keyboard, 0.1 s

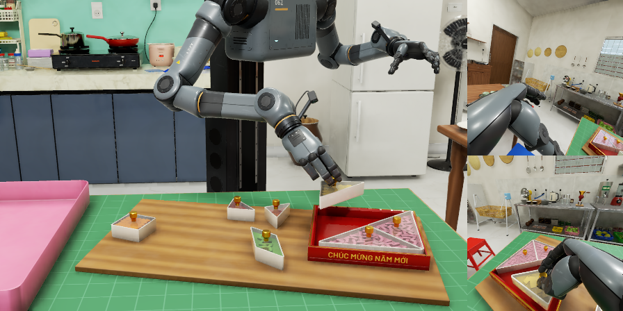R 221 382 1144, 59 81 2, 4 -1 -100, 7, tips 17 34 123, 24 58 125, 6 57 124, -14 43 56. L 520 187 1569, -27 55 -79, -84 27 47, 96, tips 17 13 122, 29 -106 123, 6 -107 125, -18 -107 121. Base. Camera 512, 0 28 96, 100 1 0

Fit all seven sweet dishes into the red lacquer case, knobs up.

R> f2 s1 j1 x7
